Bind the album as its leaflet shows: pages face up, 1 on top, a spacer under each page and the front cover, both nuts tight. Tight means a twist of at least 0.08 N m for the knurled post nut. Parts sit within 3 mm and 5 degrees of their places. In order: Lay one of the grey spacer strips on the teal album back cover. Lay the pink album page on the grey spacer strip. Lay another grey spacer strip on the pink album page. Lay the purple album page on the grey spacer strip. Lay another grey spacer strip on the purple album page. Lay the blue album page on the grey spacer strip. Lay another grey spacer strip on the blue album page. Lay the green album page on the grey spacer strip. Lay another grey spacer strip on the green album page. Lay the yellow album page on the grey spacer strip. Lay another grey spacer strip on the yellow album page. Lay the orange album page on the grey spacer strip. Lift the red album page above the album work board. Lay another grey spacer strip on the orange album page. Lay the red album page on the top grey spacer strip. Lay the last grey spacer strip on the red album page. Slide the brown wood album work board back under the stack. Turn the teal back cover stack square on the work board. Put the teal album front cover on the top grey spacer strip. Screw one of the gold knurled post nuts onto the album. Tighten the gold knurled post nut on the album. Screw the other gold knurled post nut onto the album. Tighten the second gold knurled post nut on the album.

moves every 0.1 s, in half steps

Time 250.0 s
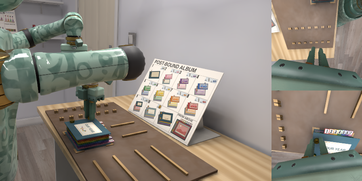C514 R462586464500600499572500431017e498520402 L437550509500600500403500475013e374515539

R503502500500610500500
R503502500500612500500e502534497
R503502500500612500500
R503502500500612500500
R503502500500610500500
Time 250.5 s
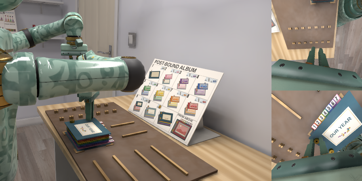C514 R462586465499600500478500403017e499528402 L437550509500600500403500475013e374515539

R503502500500610500500
R503502500500606500500
R503502500500596500500
R503502500500560500500
hold
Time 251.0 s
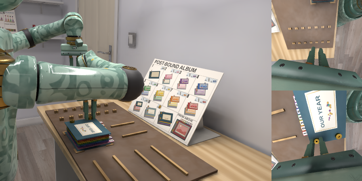C514 R462586465500600500412500452017e498534402 L437550509500600500403500475013e374515539

hold
hold
R501502498500460500510
R501502498500418500507
R501500498500398500500
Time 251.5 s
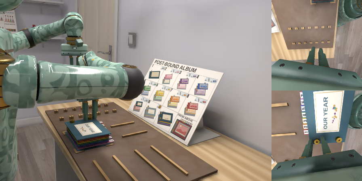C514 R462586465499600500429500430026e499532401 L437550509500600500403500475013e374515539

R500498500501392498500
R498498499501392498500
R498498499500390500500
R500498500500390500500
R500498500500390500500
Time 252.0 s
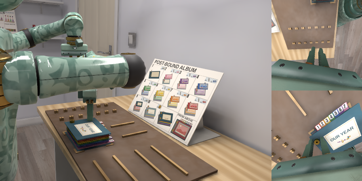C514 R462586465500600500522500403024e499524402 L437550509500600500403500475013e374515539

R498498499501392498500
R498498499501390498500
R498498499500390500500
R500498500500392500500e496488505
R500498500500390500500
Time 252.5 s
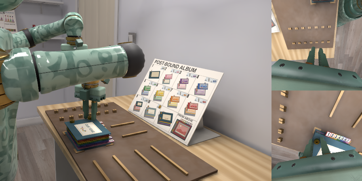C514 R462586465500600500595500468024e498518403 L437550509500600500403500475013e374515539

R498498499500390500500
R498498499500392500500
R498498499500392500500
R500498500500390500500
R500500500501392498500
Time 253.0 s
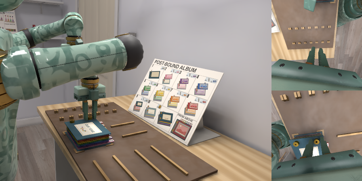C514 R462586465500600499576500565024e497513403 L437550509500600500403500475013e374515539

R498500499500392500500
R498498499500390500500
R500498500500390500500
R500498500500390500500
R500498500500392500500
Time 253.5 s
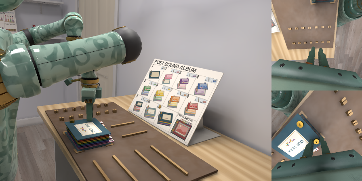C514 R462586465500600500484500599024e495508404 L437550509500600500403500475013e374515539

R498498499500392500500
R498498499500390500500
R498498499500392500500
R500500500500396500500
R500500500501414498486
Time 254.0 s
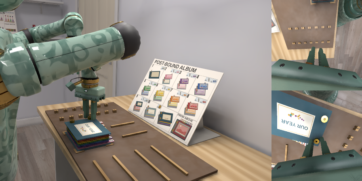C514 R462586465500600500408500540024e494506404 L437550509500600500403500475013e374515539

R498498499500482500500
R498498499500558500500
R500498500500598500500
R500498500500608500500
R500498500500610500500
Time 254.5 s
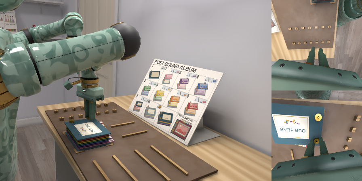C514 R462586465501600500434500575017e495506404 L437550509500600500403500475013e374515539

R498498499500608500500
R498498499502608501500e508518496
R498498499502608501500
R498498499500610503500
R497498500499610502500
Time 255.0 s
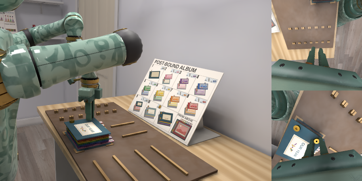C514 R462586464500600500529500596017e496510403 L437550509500600500403500475013e374515539

R499498502500610500500
R499498502502608501500
R499498502502610501500
R499498502500610500500
R499498502500610500500
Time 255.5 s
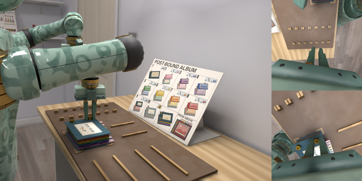C514 R462586464500600499597500525017e497514403 L437550509500600500403500475013e374515539

R500498503500610500500
R500498503502610501500
R500498503503608500500e506528495
R502498501501610498500
R502498501500610500500
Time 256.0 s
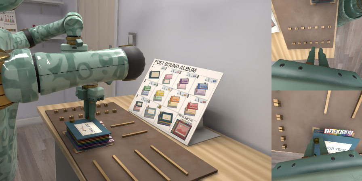C514 R462586464500600500579500438017e498520402 L437550509500600500403500475013e374515539

R502500501500610500500
R502500501500610500500
R503500500500610500500
R503500500500610500500
R503500500501610498500
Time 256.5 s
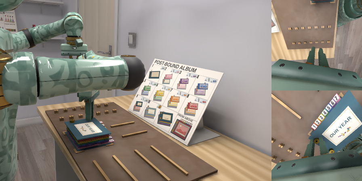C514 R462586465499600500477500403017e499527402 L437550509500600500403500475013e374515539

R503500500500608500500
R503500500500606500500
R503500500500594500500
R503500500500558500500
R501498498500522500500
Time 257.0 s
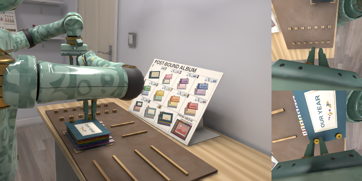C514 R462586465500600500412500452017e499533402 L437550509500600500403500475013e374515539

hold
hold
hold
hold
R501500498500458500510
R501498498500416500507
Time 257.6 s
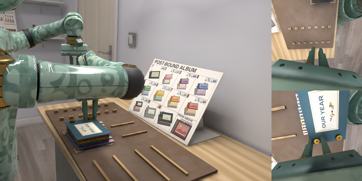C514 R462586465499600500423500437027e499532402 L437550509500600500403500475013e374515539

R501498498501396498500
R498498499501392498500
R498498499498392499500
R498498499498392499500
R498500499500390500500e500482500
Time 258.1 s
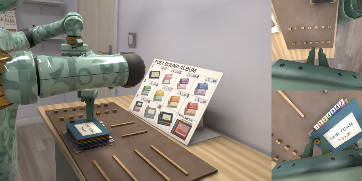C514 R462586465500600500512500401024e499524402 L437550509500600500403500475013e374515539

R498500499502390501500
R500498500500390500500
R500498500501392498500
R498498499501390498500
R500498497500390500500
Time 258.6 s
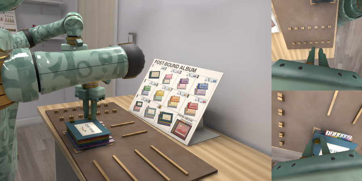C514 R462586465500600500591500459024e498518403 L437550509500600500403500475013e374515539

R500498500500390500500
R500498500500392500500
R498498499500390500500
R498500499500390500500
R500500500500392500500
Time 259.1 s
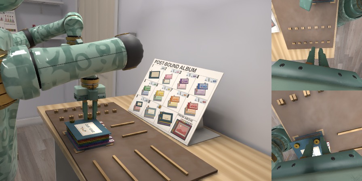C514 R462586465500600499583500556024e497513403 L437550509500600500403500475013e374515539

R500498500500392500500
R500498500500390500500
R498498499500390500500
R498498499500392500500
R498498499500392500500
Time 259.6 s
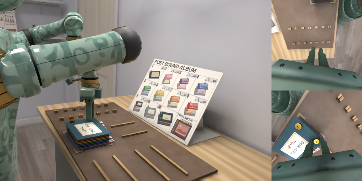C514 R462586465500600500495500600024e495509404 L437550509500600500403500475013e374515539

R498500499500390500500
R500500500501390498500
R500498500500392500500
R498498499500392500500
R500498500500396500500
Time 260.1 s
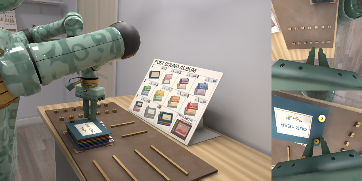C514 R462586465500600500412500548024e494506404 L437550509500600500403500475013e374515539

R500500500500412500486
R498500499500484500500
R498498499500558500500
R498498499500596500500
R500498500500608500500
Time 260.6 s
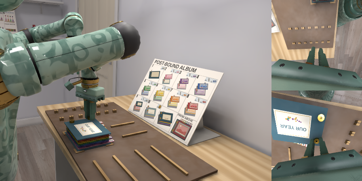C514 R462586465500600500426500567017e494506404 L437550509500600500403500475013e374515539

R498498499500610500500e507518498
R498498499500610500500
R498500499502610501500
R500498500502608501500
R500498500500610500500
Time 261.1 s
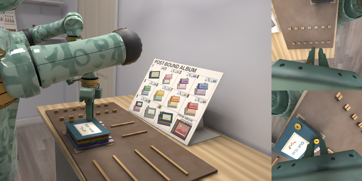C514 R462586464501600500519500598017e496510404 L437550509500600500403500475013e374515539

R500498500500610500500
R499498502502610501500
R499498502502610501500
R499498502502608501500
R499498502500608500500
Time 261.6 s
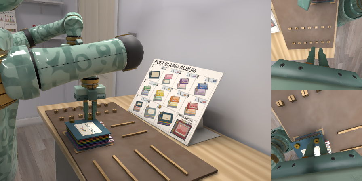C514 R462586464500600499590500544017e497513403 L437550509500600500403500475013e374515539

R499498502500610500500
R499498502502610501500
R500498503502610501500
R502498501500608500500
R502500501500610500500
